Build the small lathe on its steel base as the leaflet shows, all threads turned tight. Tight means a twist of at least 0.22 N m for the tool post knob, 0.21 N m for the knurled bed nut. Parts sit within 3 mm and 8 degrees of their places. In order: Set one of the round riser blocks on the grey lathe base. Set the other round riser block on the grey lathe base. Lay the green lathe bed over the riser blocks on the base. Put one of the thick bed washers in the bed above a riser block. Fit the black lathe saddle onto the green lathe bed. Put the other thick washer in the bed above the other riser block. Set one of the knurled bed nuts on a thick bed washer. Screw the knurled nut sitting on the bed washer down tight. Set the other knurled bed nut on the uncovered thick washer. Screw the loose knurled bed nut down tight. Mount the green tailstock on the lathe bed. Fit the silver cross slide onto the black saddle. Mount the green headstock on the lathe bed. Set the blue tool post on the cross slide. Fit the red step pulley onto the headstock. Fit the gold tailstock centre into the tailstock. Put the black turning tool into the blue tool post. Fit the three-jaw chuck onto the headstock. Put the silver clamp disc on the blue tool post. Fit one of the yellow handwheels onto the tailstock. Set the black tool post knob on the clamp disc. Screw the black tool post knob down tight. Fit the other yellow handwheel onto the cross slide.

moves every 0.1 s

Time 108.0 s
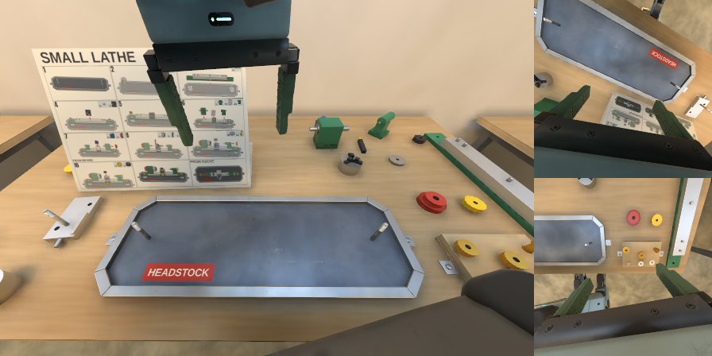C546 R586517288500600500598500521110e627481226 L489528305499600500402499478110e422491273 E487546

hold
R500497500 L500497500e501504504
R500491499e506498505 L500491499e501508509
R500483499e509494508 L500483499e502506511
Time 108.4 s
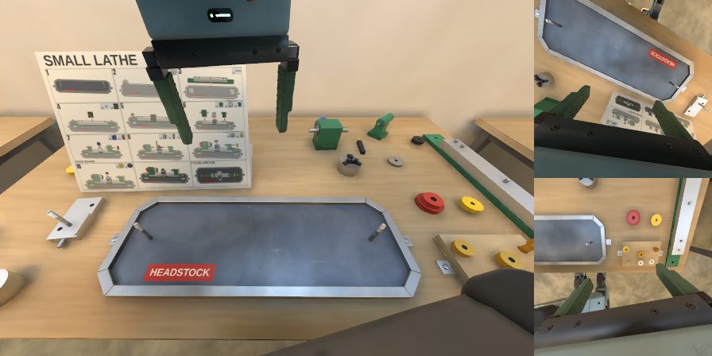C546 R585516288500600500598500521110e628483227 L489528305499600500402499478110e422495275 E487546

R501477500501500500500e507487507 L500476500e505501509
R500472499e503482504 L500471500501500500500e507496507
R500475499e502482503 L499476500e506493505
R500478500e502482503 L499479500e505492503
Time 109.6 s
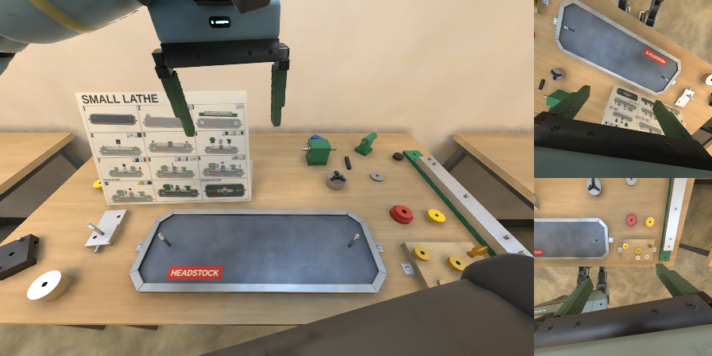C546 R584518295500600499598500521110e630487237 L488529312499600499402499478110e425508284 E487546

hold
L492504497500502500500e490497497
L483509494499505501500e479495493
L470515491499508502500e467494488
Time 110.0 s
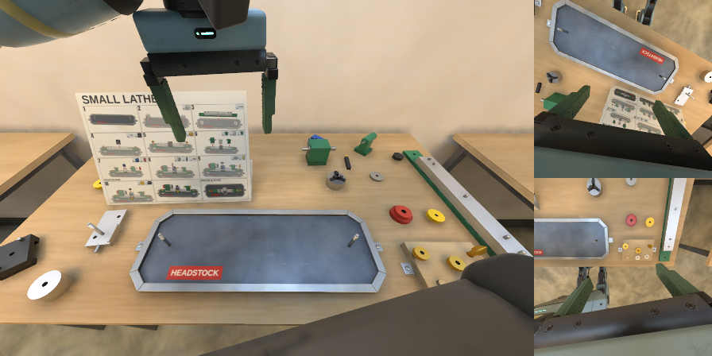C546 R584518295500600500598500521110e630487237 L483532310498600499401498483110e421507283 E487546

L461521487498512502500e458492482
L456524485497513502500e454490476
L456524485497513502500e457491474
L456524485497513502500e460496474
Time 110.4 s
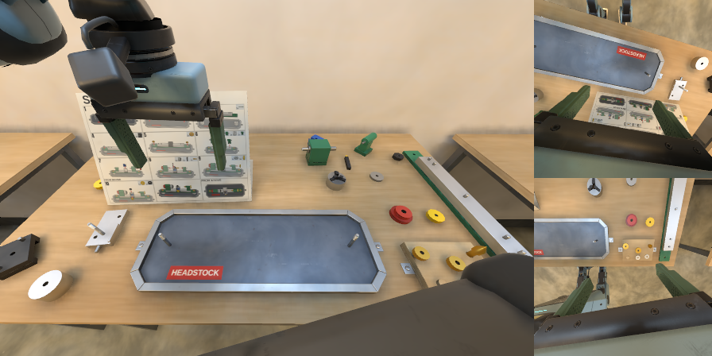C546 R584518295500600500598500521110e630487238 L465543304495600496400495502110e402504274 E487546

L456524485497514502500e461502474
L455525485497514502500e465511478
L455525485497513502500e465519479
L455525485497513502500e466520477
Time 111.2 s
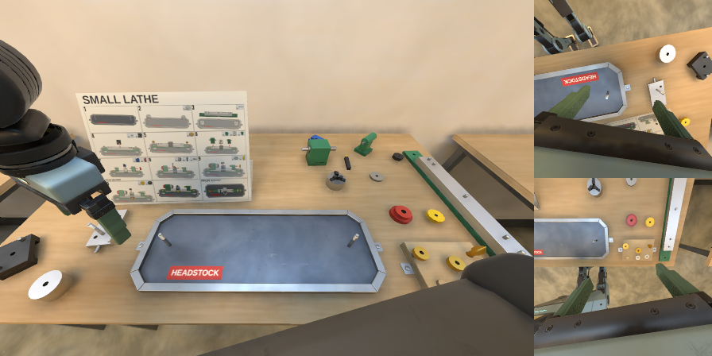C546 R584518295500600500598500521110e630487237 L426564291488599489409494542110e373517252 E487546

L455525485496513501500
L456525485496513501500
L455526485496513502500
L455526485496513501500e485515465
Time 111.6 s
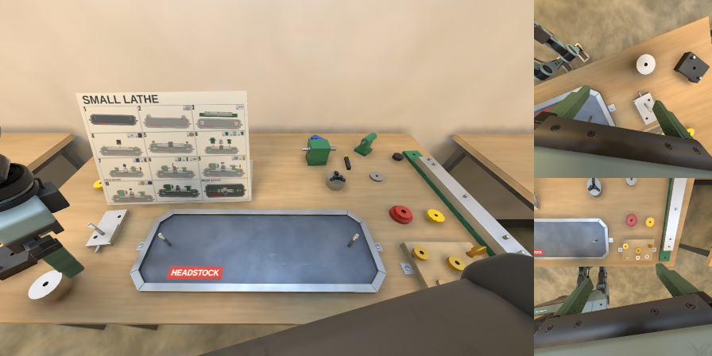C546 R584518295500600500598500521110e630487237 L407575284484598486419496559110e364526238 E487546

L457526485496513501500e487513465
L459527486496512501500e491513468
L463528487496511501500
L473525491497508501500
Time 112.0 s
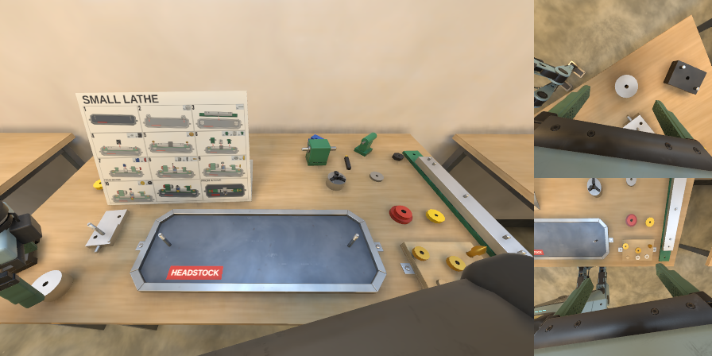C546 R584518295500600500598500521110e630487237 L391587278482597483431500572110e359532224 E487546

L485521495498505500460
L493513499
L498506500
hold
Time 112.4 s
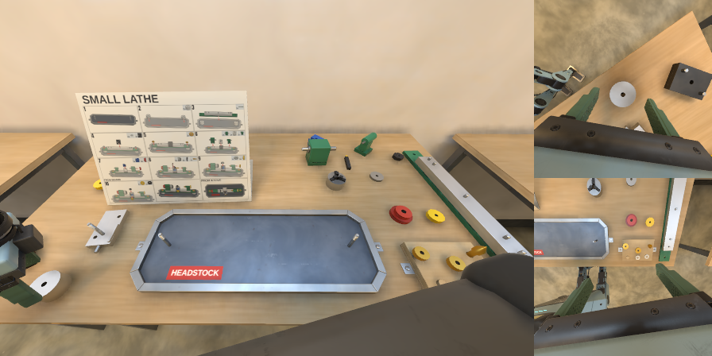C546 R584518295500600500598500521110e630487237 L388592277481597482433501574080e358534221 E487546

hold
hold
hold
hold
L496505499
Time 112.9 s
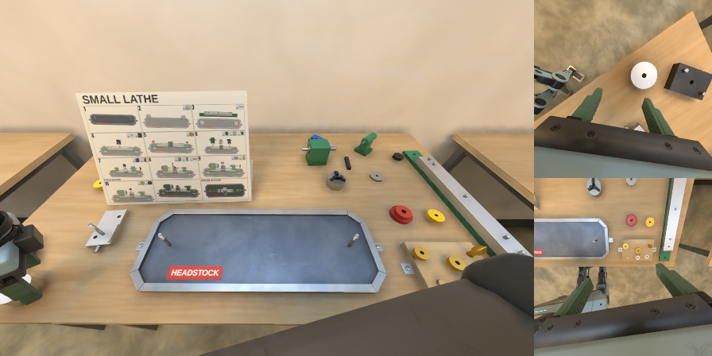C546 R584518295500600500598500521110e630487237 L388592277481597482433500574070e358534221 E487546

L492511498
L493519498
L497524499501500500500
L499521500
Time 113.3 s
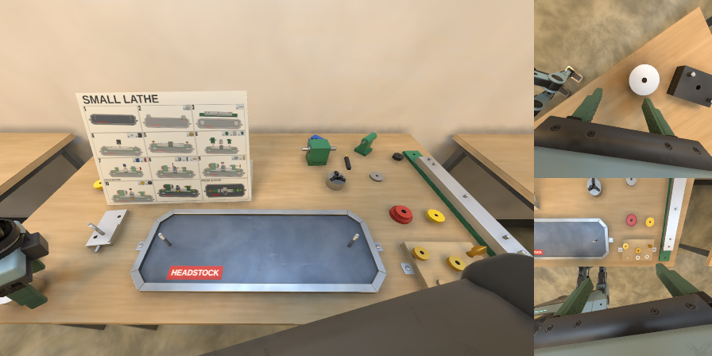C546 R584518295500600500598500521110e630487237 L385599277481597483433500574070e358536220 E487546

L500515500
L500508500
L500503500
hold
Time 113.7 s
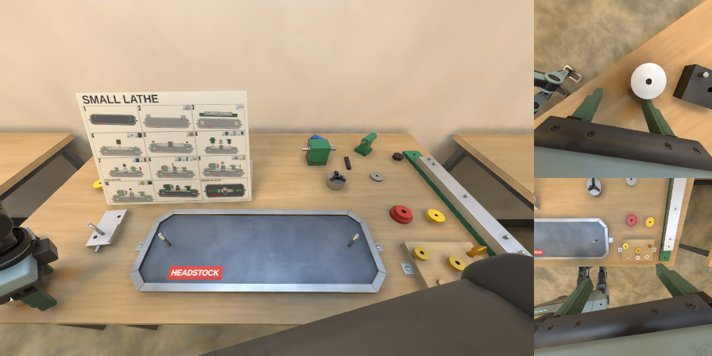C546 R584518295500600500598500521110e630487237 L385603277481597483433500574070e358537220 E487546

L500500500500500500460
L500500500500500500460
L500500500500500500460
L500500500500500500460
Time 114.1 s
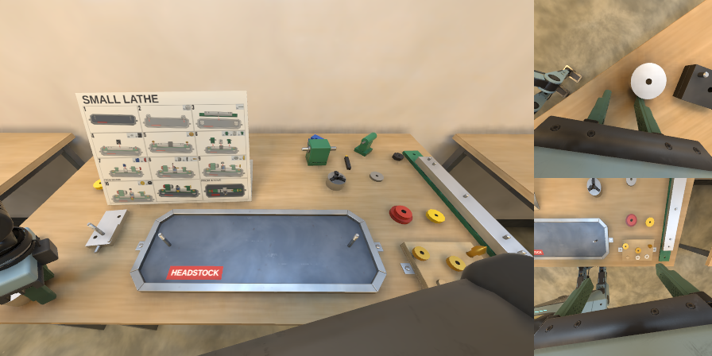C546 R584518295500600500598500521110e630487237 L385603277481597483433500574034e358537220 E487546

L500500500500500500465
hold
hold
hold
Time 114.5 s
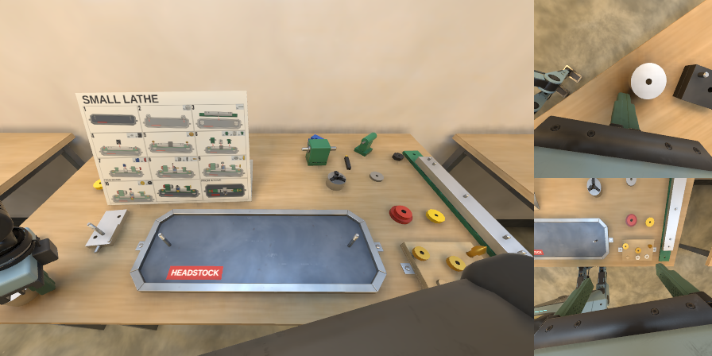C546 R584518295500600500598500521110e630487237 L385603277481597483433500574000e358537220 E487546

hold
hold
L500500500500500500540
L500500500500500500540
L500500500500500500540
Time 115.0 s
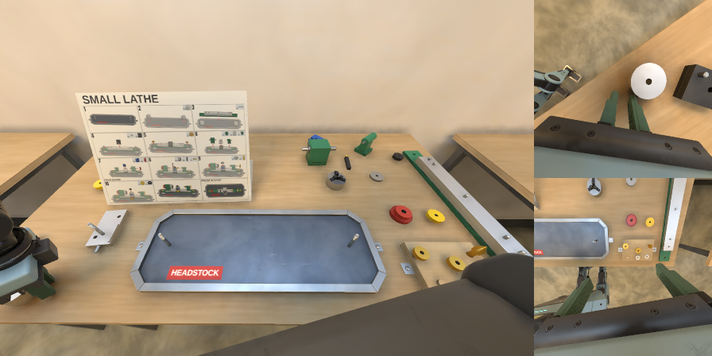C546 R584518295500600500598500521110e630487237 L385603277481597483433500574026e358537220 E487546

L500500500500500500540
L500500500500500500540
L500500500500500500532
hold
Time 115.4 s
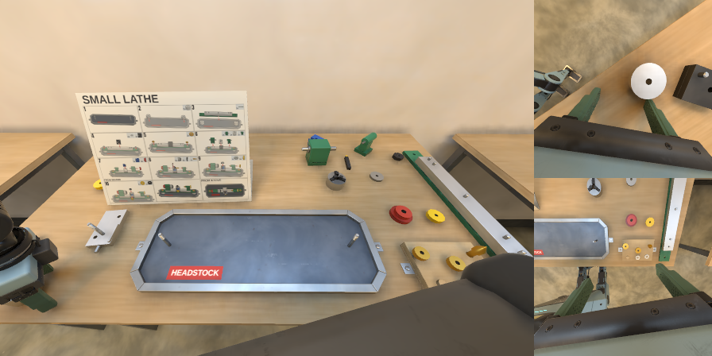C546 R584518295500600500598500521110e630487237 L385603277481597483433500574080e358537220 E487546

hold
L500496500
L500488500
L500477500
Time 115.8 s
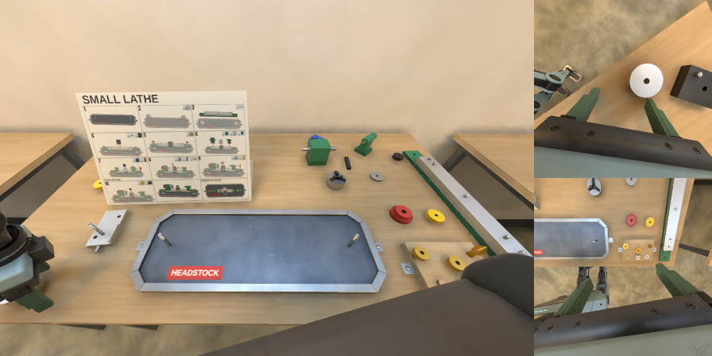C546 R584518295500600500598500521110e630487237 L385601277481597483433500574080e358537220 E487546

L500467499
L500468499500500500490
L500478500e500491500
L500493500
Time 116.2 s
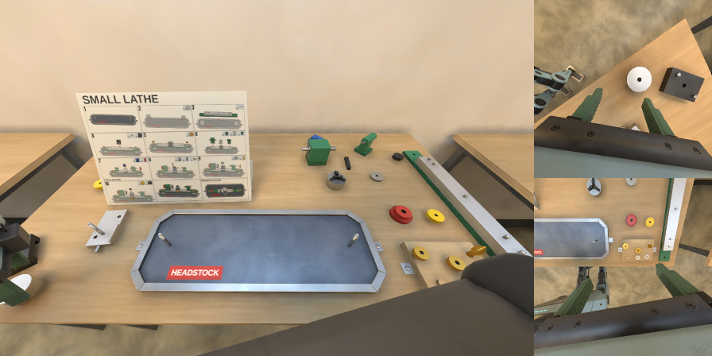C546 R584518295500600500598500521110e630487238 L385589277481597483433500574070e358534219 E487546

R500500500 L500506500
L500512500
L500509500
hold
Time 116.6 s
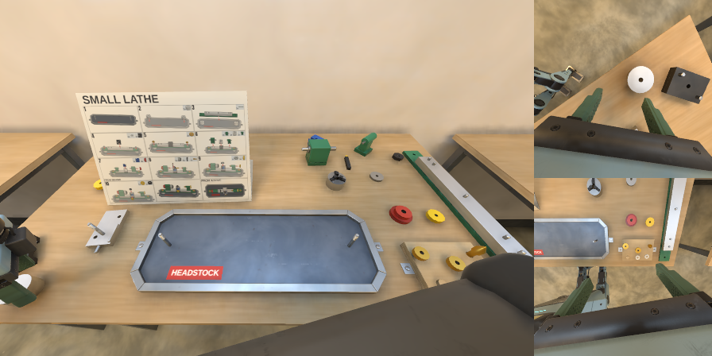C546 R584518295500600500598500521110e630487237 L385592277481597483433500574070e358534219 E487546

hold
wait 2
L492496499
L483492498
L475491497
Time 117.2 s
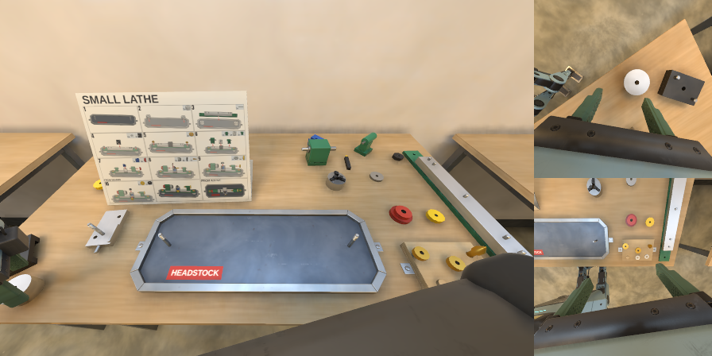C546 R584518295500600500598500521110e630487237 L382590276481597483433500574070e358534217 E487546

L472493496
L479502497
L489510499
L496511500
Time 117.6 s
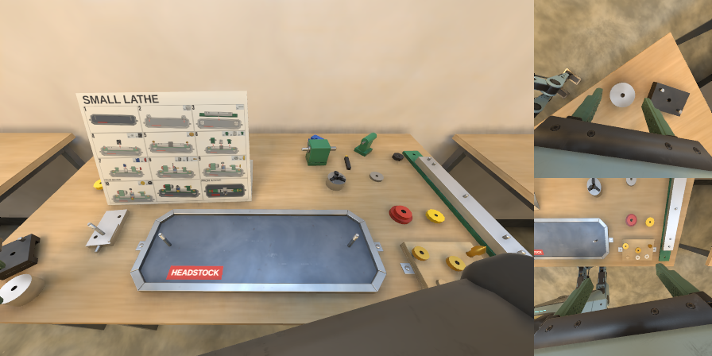C546 R584518295500600500598500521110e630487237 L373591275481597483433500574070e357535212 E487546

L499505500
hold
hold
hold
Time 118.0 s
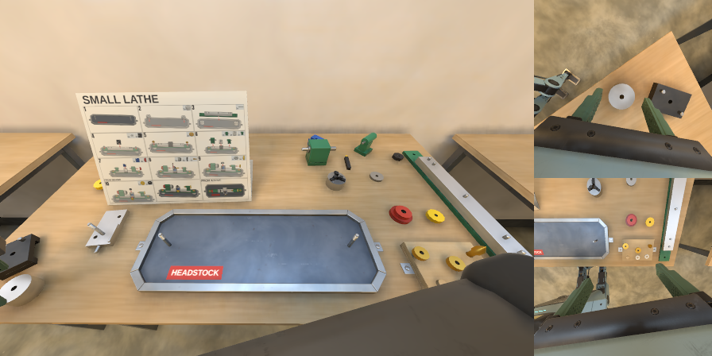C546 R584518295500600500598500521110e630487237 L373592275481597483433500574070e357535212 E487546

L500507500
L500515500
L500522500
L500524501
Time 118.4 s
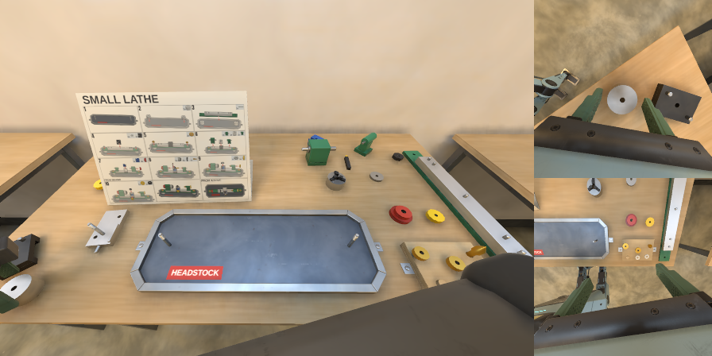C546 R584518295500600500598500521110e630487237 L373598275481597483433500574070e357537212 E487546

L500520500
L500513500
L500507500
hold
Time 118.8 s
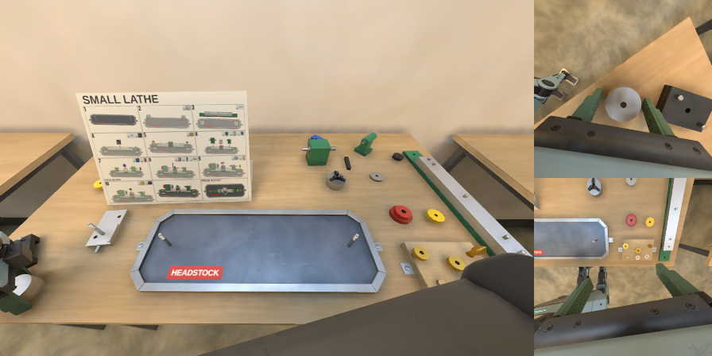C546 R584518295500600500598500521110e630487237 L373604275481597483433500574070e357538213 E487546

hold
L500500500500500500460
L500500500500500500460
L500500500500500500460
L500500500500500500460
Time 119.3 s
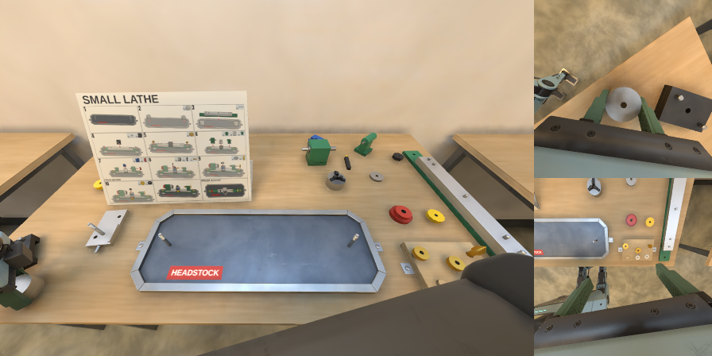C546 R584518295500600500598500521110e630487237 L373604275481597483433500574049e357538213 E487546

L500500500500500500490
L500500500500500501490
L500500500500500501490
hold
